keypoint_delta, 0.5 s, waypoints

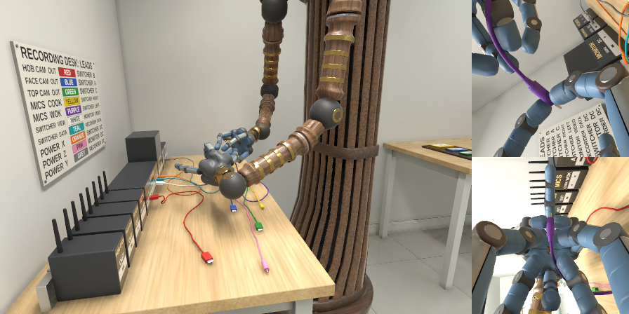R -61 260 1093, -63 16 -76, 62 69 -37, 31, tips 0 -25 179, 25 0 179, 0 25 179, -25 0 179. L -118 272 1047, -35 -7 93, 11 99 11, 5, tips 0 13 163, 116 0 177, 0 -12 163, -116 0 177. Base. Camera 436, -1 25 97, 100 3 0

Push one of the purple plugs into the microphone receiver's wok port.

R500500501498496501504503498t500500500i500500500m500500500r500500500 L500500501500494500501505501t500494496m500510493r500500500 B500500502
